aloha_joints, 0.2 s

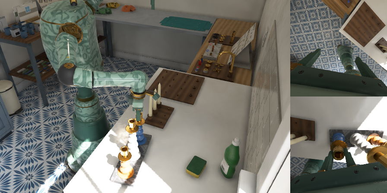R joints 55 81 -63 93 -126 99 -15, 382 -515 191, -1 0 -100, -6 -100 0, 33. L joints 133 42 -116 77 161 -124 74, 481 307 493, 2 0 -100, 0 -100 0, 110. Torso joints 510. Base. Camera 391 -1401 945, 2 81 -59, 100 -2 1
[2.325, 0.728, -2.021, 1.343, 2.817, -2.166, 1.297, 1.00, 0.968, 1.405, -1.099, 1.625, -2.198, 1.720, -0.268, 0.30, 0.510, 0.000, 0.000, 0.000]

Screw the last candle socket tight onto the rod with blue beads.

[2.321, 0.723, -2.020, 1.335, 2.817, -2.166, 1.294, 1.00, 0.942, 1.391, -1.062, 1.612, -2.221, 1.737, 0.184, 0.22, 0.510, 0.000, 0.000, 0.000]
